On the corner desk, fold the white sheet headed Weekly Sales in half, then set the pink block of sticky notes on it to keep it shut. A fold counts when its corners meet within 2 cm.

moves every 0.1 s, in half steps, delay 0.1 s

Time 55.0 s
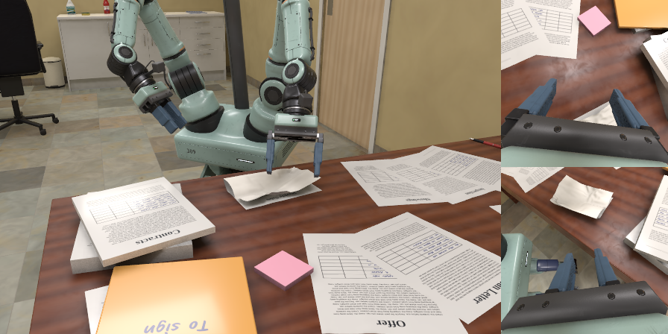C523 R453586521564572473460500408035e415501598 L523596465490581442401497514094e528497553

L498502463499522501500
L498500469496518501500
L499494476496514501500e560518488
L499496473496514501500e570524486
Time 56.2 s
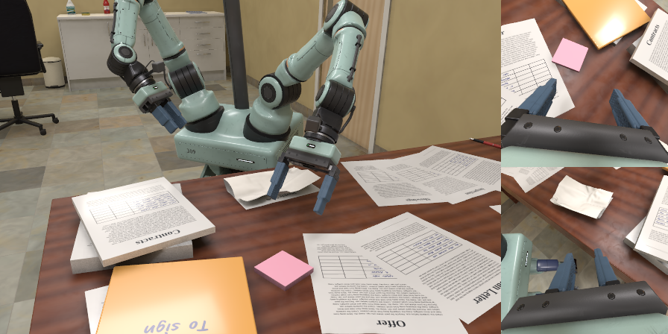C523 R452586521564572473460500408035e415501598 L520599433460577450420498560094e561523529

L487520399493522501500
L490518411494518500500
L493512440
hold
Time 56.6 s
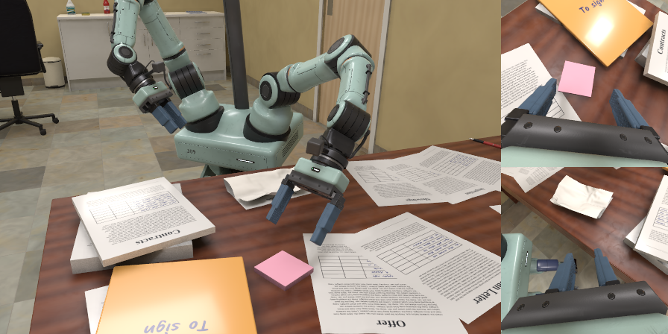C523 R452586521564572473460500408035e415501598 L518604416452575454430499572094e559542515

hold
hold
L501498499
hold
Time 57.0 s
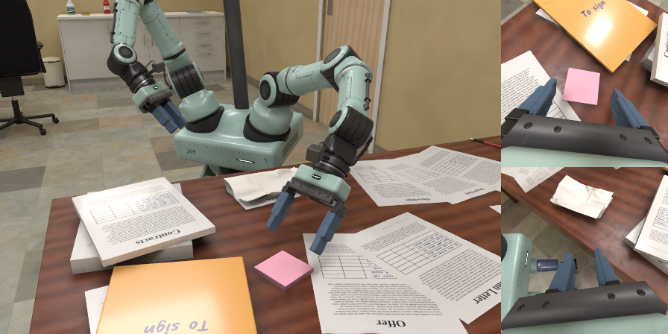C523 R452586521564572473460500408035e415501598 L518604412452575454431500573094e557546512

hold
L489518488
L477538478
L472554474
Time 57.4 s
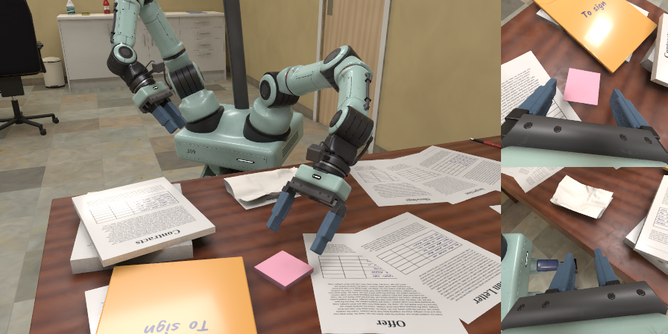C523 R452586521564572473460500408035e415501598 L518604412452575454431500573094e556547512

L479550478
L489540488
L493528493
L497516497
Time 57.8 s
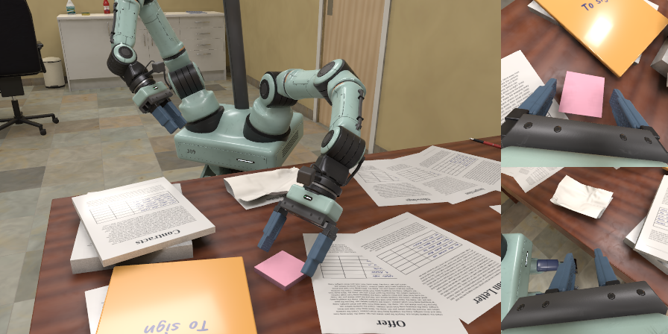C523 R453586521564572473460500408035e415501598 L514613408452575454431500573094e552554507

hold
hold
L500500500500498500473
hold
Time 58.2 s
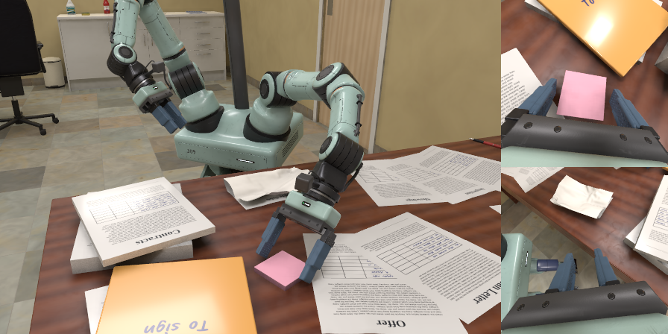C523 R452586521564572473460500408035e415501598 L513615408452575454431500573094e552555507

hold
hold
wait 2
L505472506
L511442514
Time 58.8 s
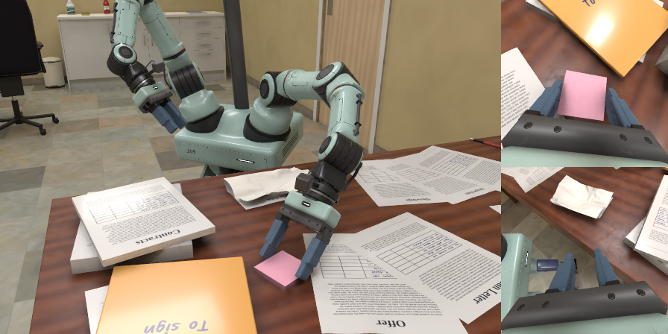C523 R452586521564572473460500408035e415501598 L513615407452575454431500572075e552555507

L516416534499502501500e533434535
L514416558500504500500e542420551
L510438587500506500500
L503462608500506500500
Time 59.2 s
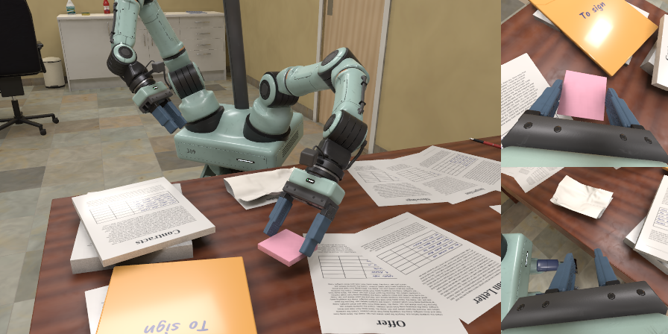C523 R452586521564572473461500408035e415501598 L516604412452574454431500572075e556545512

L499484622501508501500
L496490624501508501500
L498492623501508501500e532432583
L498492623500508500500e526438583
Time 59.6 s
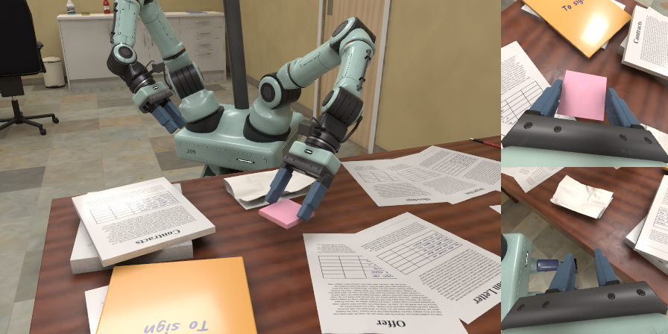C523 R452586521564572473461500408035e415501598 L516598432450574456434500575075e564529526

L498492623500508500500e523444586
L498494623500508500500e520450585
L498500623501508501500e522460584
L498506623501508501500e526472583
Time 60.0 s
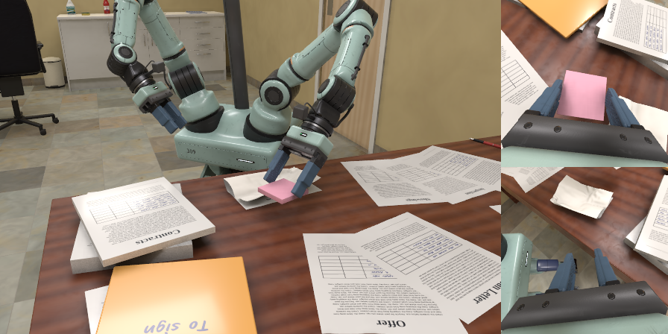C523 R452586521564572473461500408035e415501598 L516597454448574458437501578075e568518541

L498516623501508501500e529482580
L498520617500508500500e532492577
L499522600500506500500e531500565
L499518578500506500500e541518552
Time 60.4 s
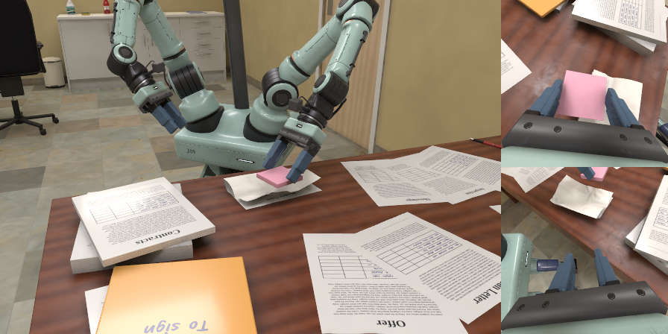C523 R452586521564572473461500408035e415501598 L515600476446575460441500581075e573514556

L498514557e550534541
L500508533
hold
hold
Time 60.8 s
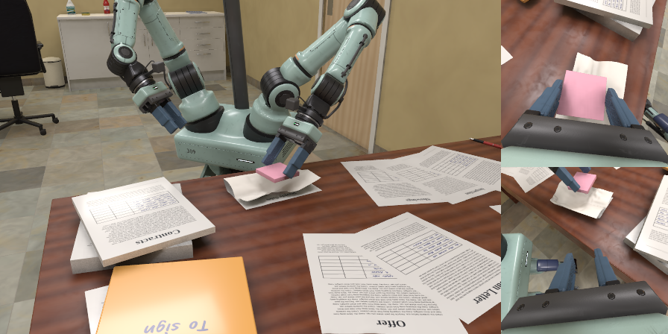C523 R453586521564572473460500408035e415501598 L515602488445574462443500582075e580518564

hold
L500500500
L500506500
L499528501
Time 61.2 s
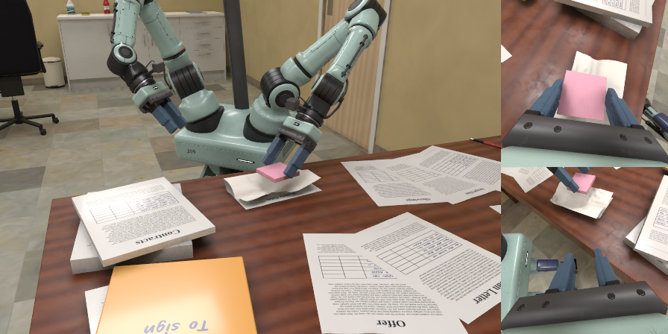C523 R453586521564572473460500408035e415501598 L515603488445575462443500582075e580518564

L499548501
L500558500
L501550499
L501538499
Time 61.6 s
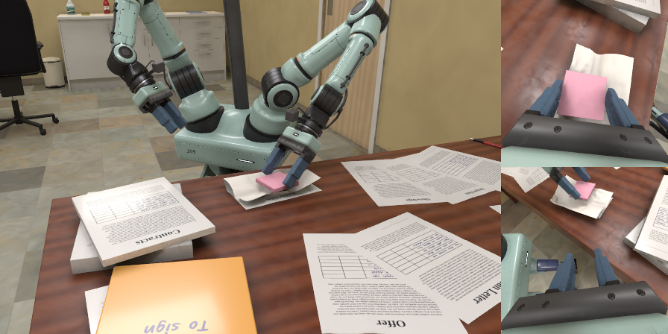C523 R453586521564572473460500408035e415501598 L515610488445574462443500582075e581520560

L501528501
hold
hold
L500502500
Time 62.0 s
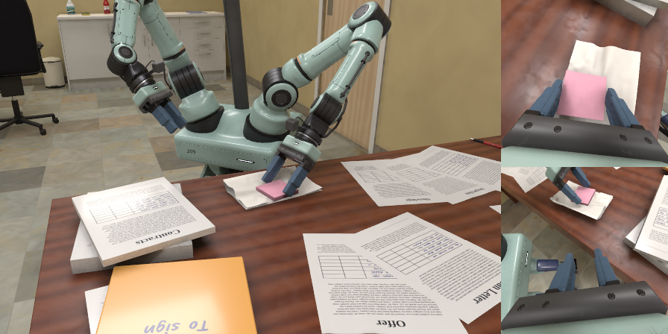C523 R452586521564572473460500408035e415501598 L515615488445574462443500582075e582523556

hold
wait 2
L500500500
hold
L500500500500500500519
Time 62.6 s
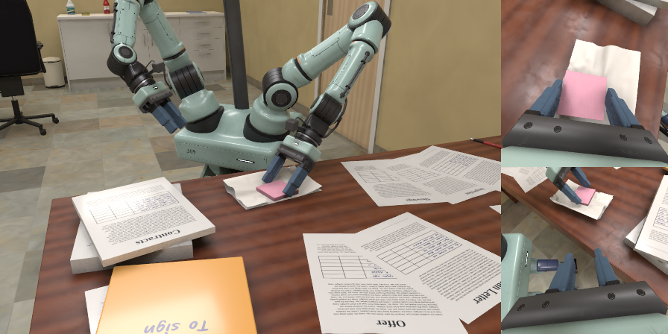C523 R452586521564572473460500408035e415501598 L515615488445574462443500582075e582523556

hold
hold
hold
L501490501
L506462503
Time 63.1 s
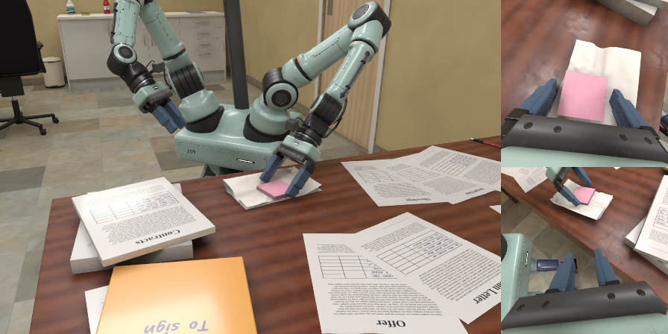C523 R452586521564572473460500408035e415501598 L515615488445574462443500582094e582523556

L513436505
L523420501499502501500e528508567
L531422495e559552568
L548422487497500503500e576584566
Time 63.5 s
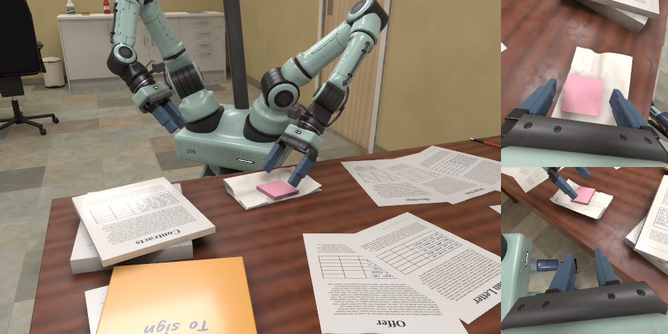C523 R452586521564572473461500408035e415501598 L517606489445574462443500582094e582520564

L567422481e565586557
L573424481498498504500e547572544
L564434481498500504500e533558529
L546454487e519536515
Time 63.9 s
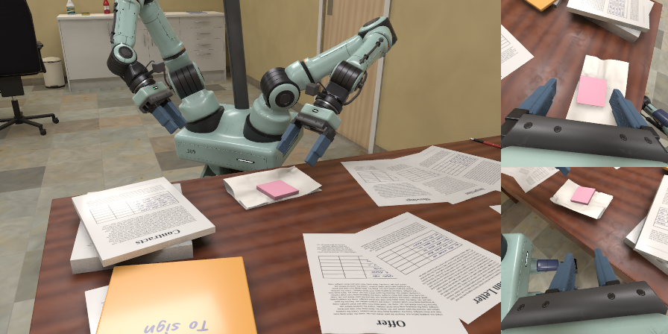C523 R452586521564572473460500408035e415501598 L527592486444573461443500582094e594534574

L523476492
hold
hold
L500500500
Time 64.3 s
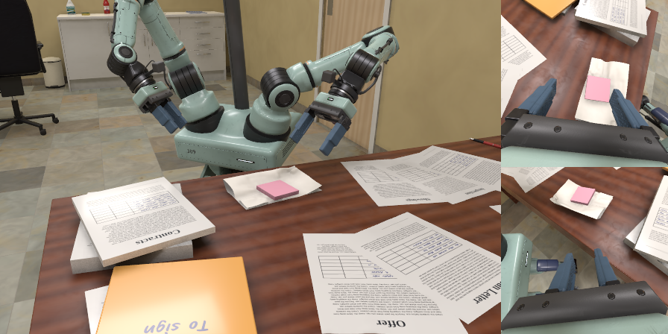C523 R452586521564572473461500408035e415501598 L533586484443572461443500582094e596539576

hold
L490512504
L471532508
L449558516501500499500
L433574519503500497500
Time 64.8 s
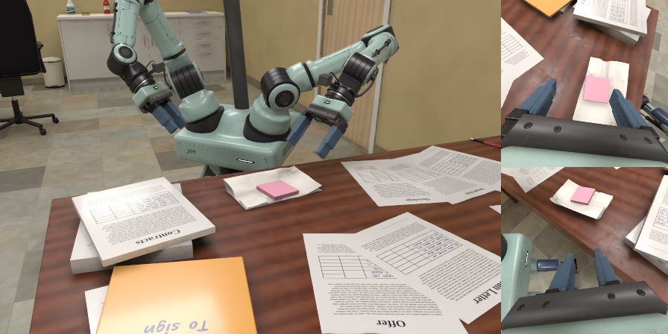C523 R452586521564572473460500408035e415501598 L530589485443572461443500582094e596538576

L429586521503500494500e474460453
L432590518
L449586513
L469572505
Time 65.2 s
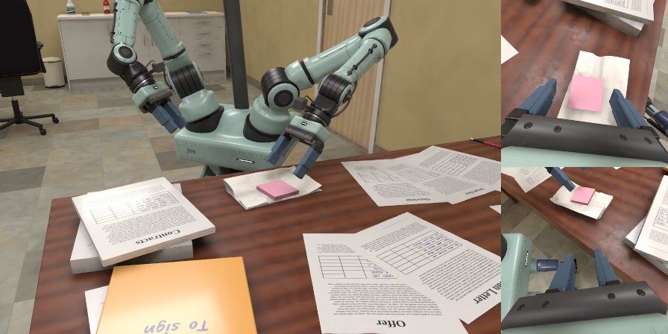C523 R452586521564572473460500408035e415500598 L518604489445574462443500582094e592532568

L487552501
L496536498e482488470
L499524499e486490480
hold
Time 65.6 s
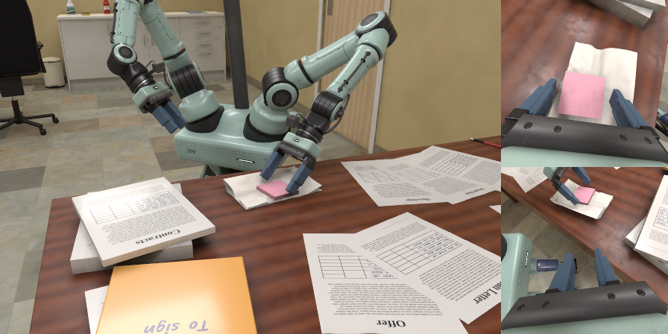C523 R453586521564572473460500408035e415500598 L515614489445574462443500582094e588529560

hold
hold
L500500500501500499473
hold
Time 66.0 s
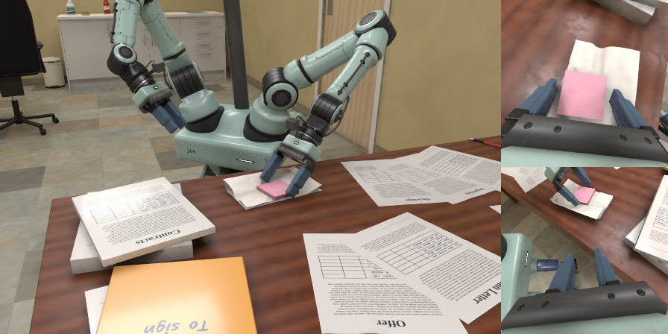C523 R452586521564572473460500408035e415501598 L515615489445574462443500582091e587528559

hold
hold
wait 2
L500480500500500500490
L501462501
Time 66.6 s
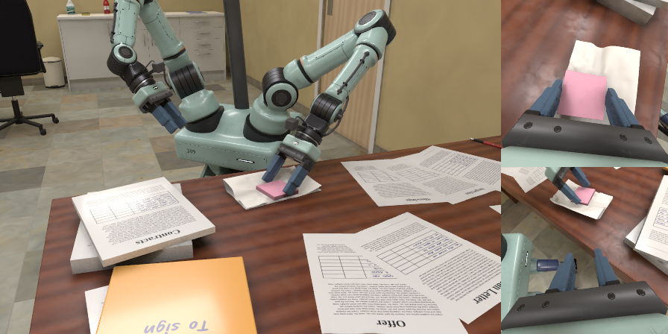C523 R452586521564572473460500408035e415501598 L515615489445575462443500582075e586528558

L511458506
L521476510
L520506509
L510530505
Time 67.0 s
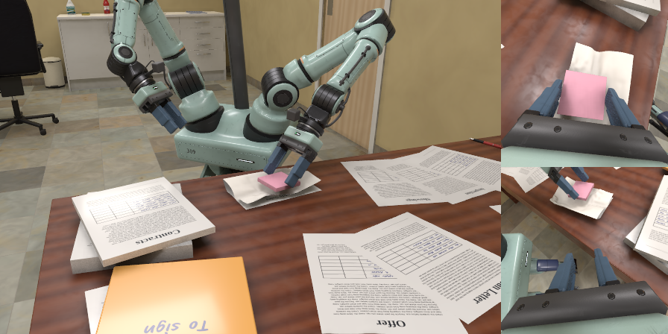C523 R452586521564572473460500408035e415501598 L517609489445575462443500582076e588528564

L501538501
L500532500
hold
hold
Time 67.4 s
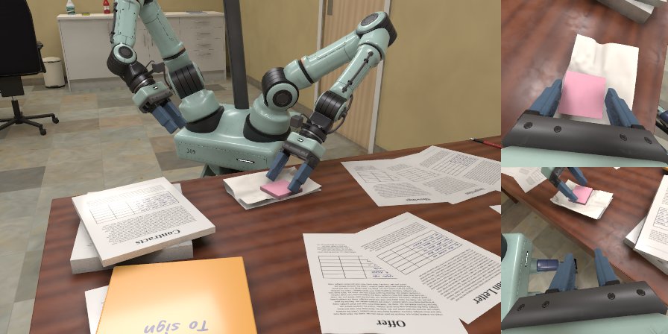C523 R452586521564572473460500408035e415501598 L518614490445574462443500582076e589530562

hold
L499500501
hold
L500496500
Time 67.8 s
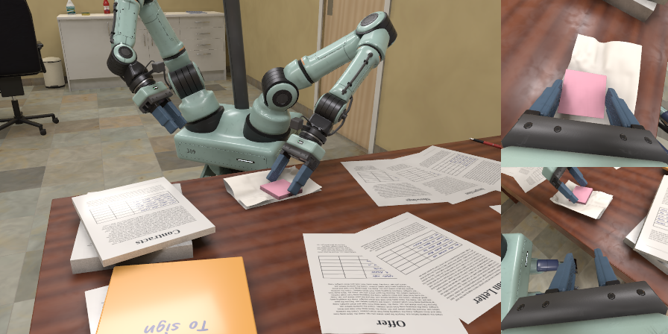C523 R452586521564572473460500408035e415501598 L518615490445575462443500582075e588529562

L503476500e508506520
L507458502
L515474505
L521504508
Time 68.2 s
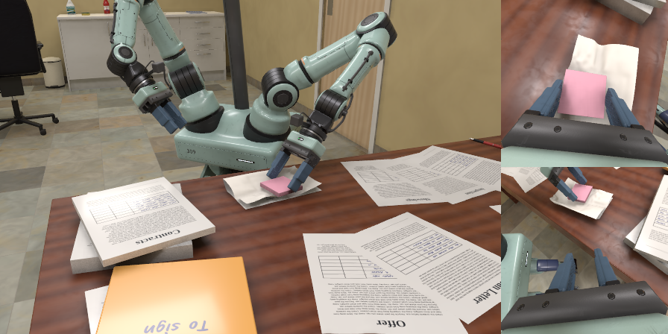C523 R452586521564572473460500408035e415501598 L519612490445575462443500582075e589530564

L517530506
L508530503
L501520501
hold
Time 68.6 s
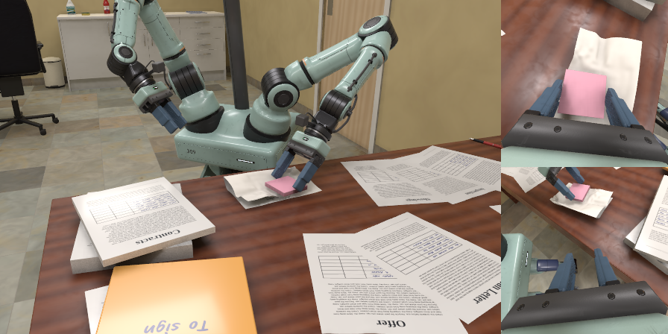C523 R453586521564572473460500408035e415501598 L521614491445575462443500582075e591532566

hold
hold
hold
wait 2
L499476499
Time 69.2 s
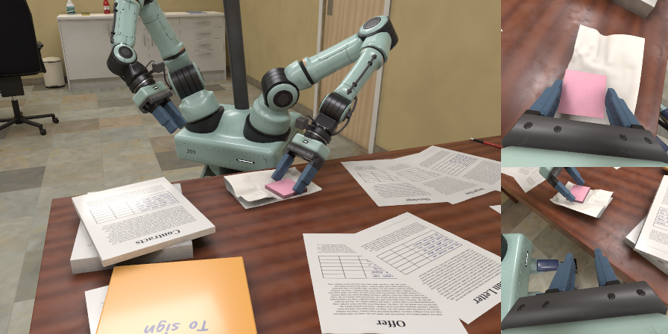C523 R452586521564572473460500408035e415501598 L521615491445575462443500582075e591532565

L497458497
L492470491
L489504488
L489530488
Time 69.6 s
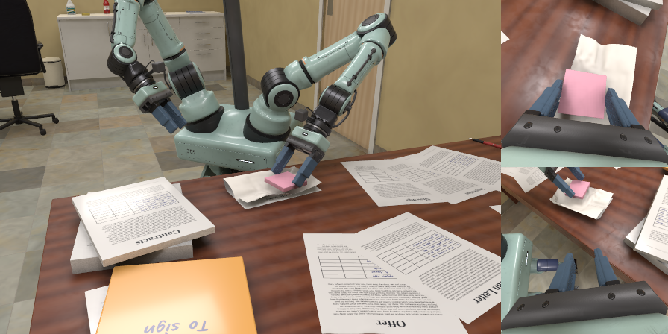C523 R452586521564572473460500408035e415501598 L521610491445575462443500582075e591531567

L495532494
hold
hold
L500502500
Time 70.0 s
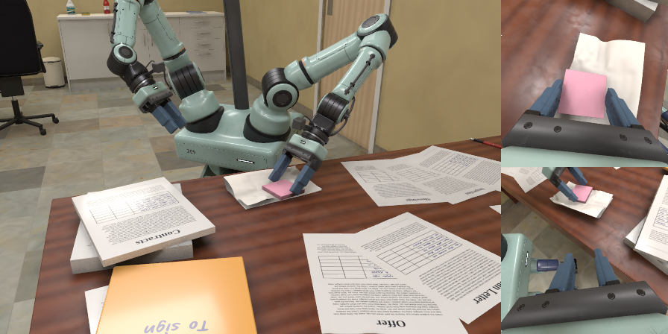C523 R452586521564572473460500408035e415501598 L519615490445575462443500582075e590531563

hold
hold
hold
L500500500500500500519
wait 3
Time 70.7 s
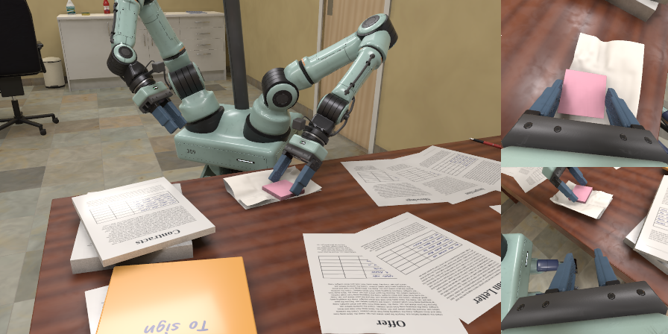C523 R452586521564572473460500408035e415501598 L519615489445575462443500582075e589531562

hold
hold
L501488501
L506462503e512506530
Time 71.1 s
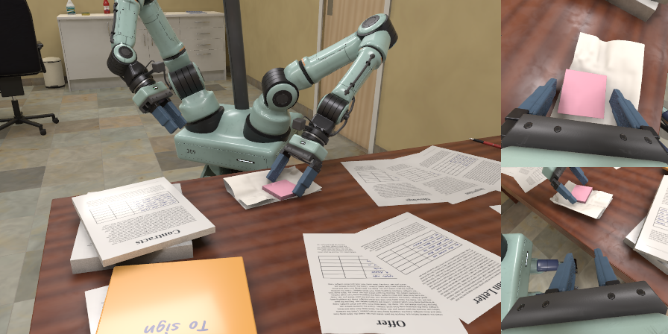C523 R452586521564572473460500408035e415501598 L519615489445575462443500582094e589531562

L514432503e516506551
L526410498499500501500
L539402488498500504500e522524559
L550404477497500506500e527538546
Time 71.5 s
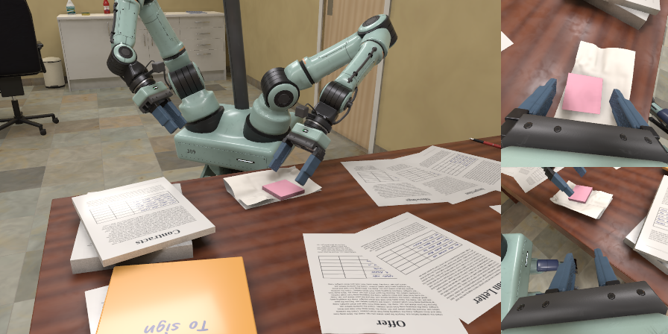C523 R452586521564572473460500408035e415501598 L522605490445575462443500582094e592531569

L556414472e525540529
L550430475497500503500
L536450480
L519472491
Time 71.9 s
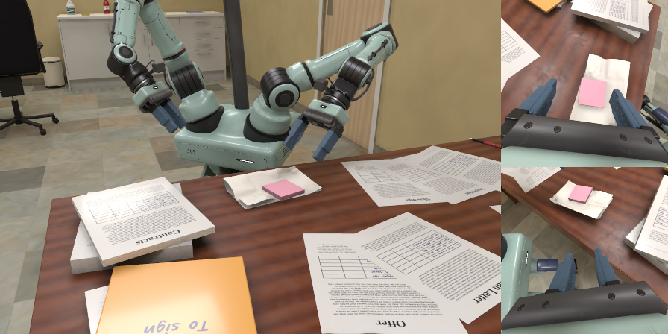C523 R453586521564572473460500408035e415501598 L531589486444573461443500582094e596537576

L507490496
hold
hold
hold
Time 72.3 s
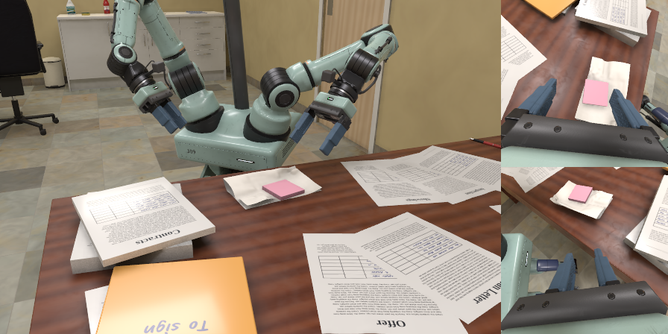C523 R453586521564572473460500408035e415501598 L533586484443572460443500582094e596538576

hold
hold
hold
hold
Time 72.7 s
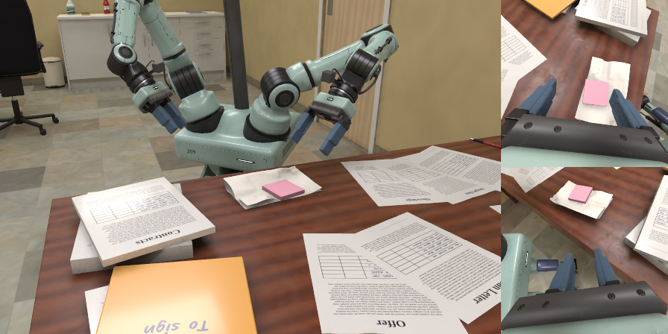C523 R452586521564572473460500408035e415501598 L533586484443572460443500582094e596538576

hold
hold
hold
hold
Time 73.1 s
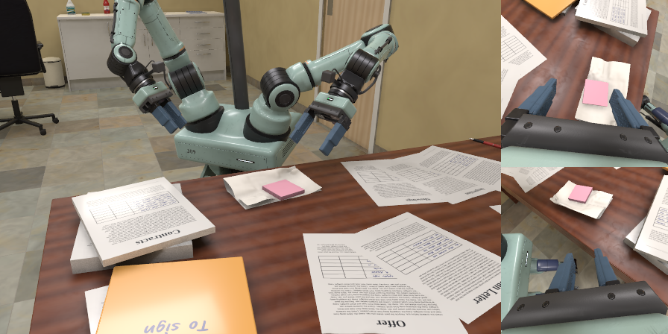C523 R452586521564572473460500408035e415501598 L533586484443572460443500582094e596538576

done
